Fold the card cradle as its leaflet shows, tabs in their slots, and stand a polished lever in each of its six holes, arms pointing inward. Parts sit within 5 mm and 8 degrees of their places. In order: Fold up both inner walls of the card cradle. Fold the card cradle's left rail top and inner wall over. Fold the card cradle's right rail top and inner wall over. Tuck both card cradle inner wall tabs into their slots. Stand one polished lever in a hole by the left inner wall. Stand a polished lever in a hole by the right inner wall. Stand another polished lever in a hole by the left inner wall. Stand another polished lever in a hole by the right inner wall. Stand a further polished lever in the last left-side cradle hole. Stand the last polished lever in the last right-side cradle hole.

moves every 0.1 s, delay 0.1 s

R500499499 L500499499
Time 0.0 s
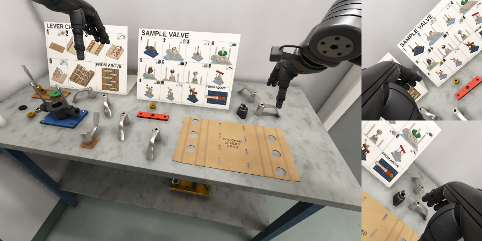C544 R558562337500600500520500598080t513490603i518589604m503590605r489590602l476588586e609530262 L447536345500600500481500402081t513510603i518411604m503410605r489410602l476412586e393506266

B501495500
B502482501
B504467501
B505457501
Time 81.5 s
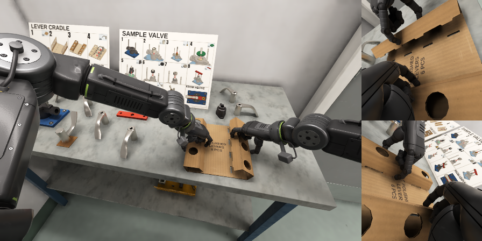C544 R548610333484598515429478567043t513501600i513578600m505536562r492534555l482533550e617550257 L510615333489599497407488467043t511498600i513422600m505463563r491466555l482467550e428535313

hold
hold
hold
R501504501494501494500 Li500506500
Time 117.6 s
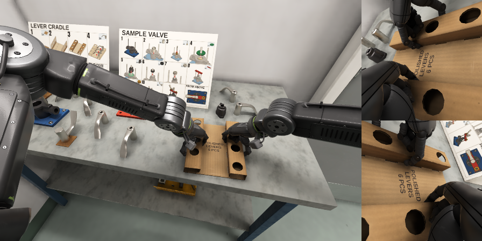C544 R543614332508599491438512578043t513502600i513579600m505537563r492534556l482533550e606544271 L508613331490599492421487439043t514498600i514420600m505464562r492467556l482467550e427532312

Rt504500500 L492502503500497501500t511500499
Ri497488499 Lt510500499i492516499
R504505499 Li492517499m500499501
Rt503500500 Lt509500499i492518498
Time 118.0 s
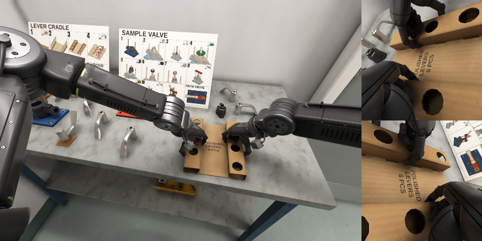C544 R543614333507599491438512577043t514501600i513579600m505537563r492534556l482533550e607545271 L507613331490599493421488440045t514499600i513419600m505464563r492467556l482467550e426532312

Rt502500500 Li492519498m500499501
Rt501500500 Li493520498
R504505499499502499500i497487500 Lt509499499
R504505499499501499500t501501500 Lt508499500i493521498
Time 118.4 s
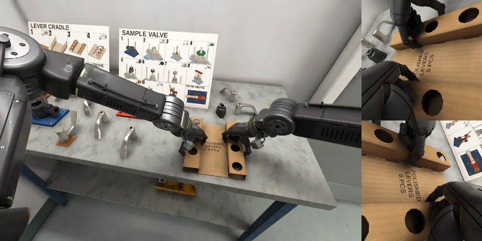C544 R543614333507599491438512577044t514501600i513579600m505537563r492534556l482533550e607545271 L507613331491599493420488441045t514499599i513419600m505464563r492467556l482467550e426532312

R503505499499500499500t500501499 L497504502500498501500
R502505500499498499500i497486499 L499505502500501501500i493522498
R501505500499495499500 L500506502499503501500t508498500m499498501
R500504500499493499500t499501500 L501507502499504502500t507498500i495522498
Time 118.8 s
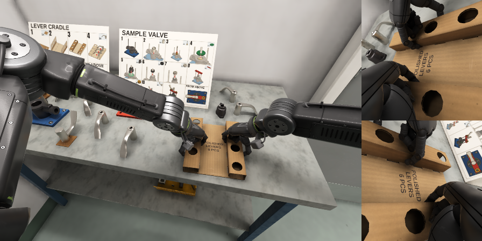C544 R543614333507599491436512576043t514501599i512578600m505536562r492534556l482533550e607545271 L507613331491599493419489442045t514500600i512420600m506464563r492467556l482467550e426532312

R499504500499492499500e497500503 L501507503499505502500
R499504501499492499500 L501507502500506502500t506496499
Lt504495499i497519497
Rt499500500 Lt502494499
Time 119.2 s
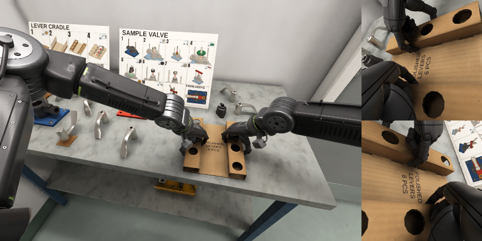C544 R543614333509599492430512571041t513502599i511575600m506535560r492534556l482533550e606545272 L508613332490599494415488449045t516502600i510424600m505464561r492467556l482467550e427532312

Rt499500501i500491500m500502502 Lt501493499
L500506501499499501500t500493499i498516497
Ri500492500m499503503 Lt499492499m500498503
R501504499t501500500i501493500 Lt499492499i498515498
R501504499499499500500i501494500m499502503 L500506501499500501500t498491499i498514498m500498504
R501504500499495499500m500502503 L500506501499505502500t498491499
